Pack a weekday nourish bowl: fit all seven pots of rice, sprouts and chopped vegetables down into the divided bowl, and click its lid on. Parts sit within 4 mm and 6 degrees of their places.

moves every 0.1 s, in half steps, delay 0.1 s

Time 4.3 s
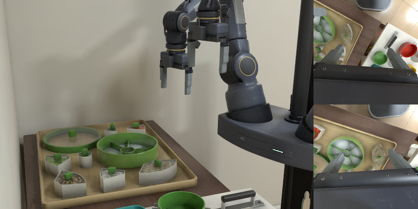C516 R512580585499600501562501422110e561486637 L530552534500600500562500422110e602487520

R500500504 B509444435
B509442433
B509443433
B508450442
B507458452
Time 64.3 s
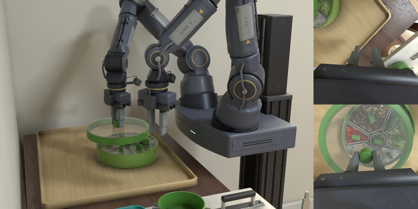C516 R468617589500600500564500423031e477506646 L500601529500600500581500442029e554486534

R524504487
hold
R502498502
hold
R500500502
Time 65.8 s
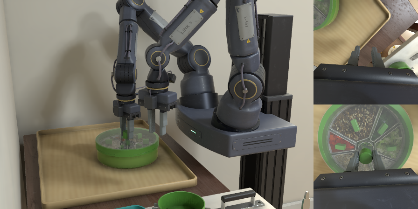C516 R472626586500600500564500423032e474510640 L500601530500600500581500442029e553485534

hold
R502532502
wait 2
R502520502
R502508502
R502498502
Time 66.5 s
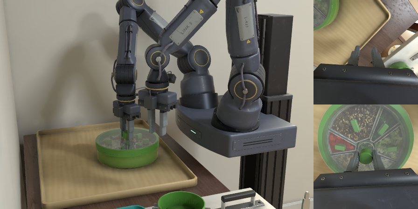C516 R472626586500600500564500423031e475510640 L500601529500600500582500442029e554486534

R502492500
R502490500
hold
hold
R502492500500500500521
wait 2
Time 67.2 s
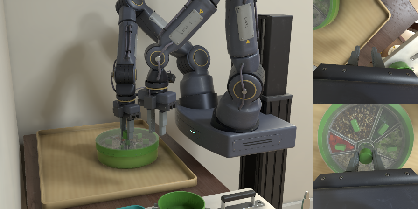C516 R472626586500600500564500423031e475510640 L500601529500600500581500442029e554485534

hold
hold
hold
R502494502
R502460502
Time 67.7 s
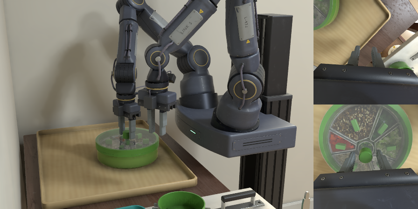C516 R472624586500600500564500423052e475509641 L500601529500600500581500442029e554485534

R506422505
R520398518e548452560
R536396534e561448569
R544416543e563454563
R540446539
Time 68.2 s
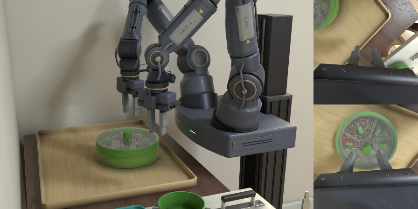C516 R478600592500600500564500423052e489497656 L500601530500600500581500442029e554485534

R524476523
R509492507
hold
hold
hold
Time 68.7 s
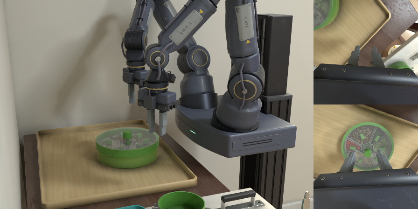C516 R481597595500600500564500423052e493494659 L500601529500600500582500442029e554486534

hold
hold
hold
hold
hold
